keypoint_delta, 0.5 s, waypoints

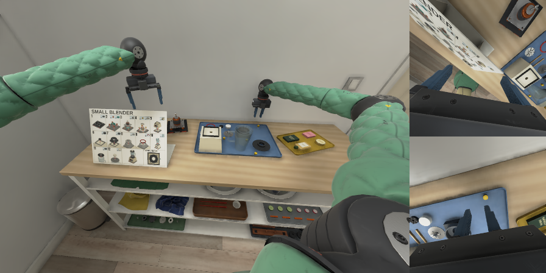R 386 491 875, -1 100 0, 100 1 -9, 30. L -266 272 599, 0 100 0, 91 0 42, 110. Base. Camera 593, 0 62 79, 100 0 0

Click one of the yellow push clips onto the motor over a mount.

R526548500501501501501500500 L499501501 B500500500
